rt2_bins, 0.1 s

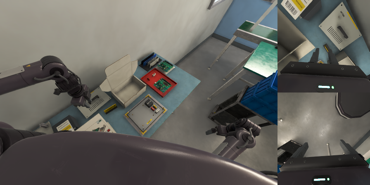R 317 -467 49, 0 0 -100, 0 100 0, 110. L 330 355 193, 0 -1 -100, 98 18 0, 31. Base. Head 10 58. Camera 122 13 741, 52 9 -85, 17 -99 0

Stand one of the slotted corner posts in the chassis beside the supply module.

0 128 128 128 128 128 128 0 117 147 126 128 128 144 184 128 128 128 128 128
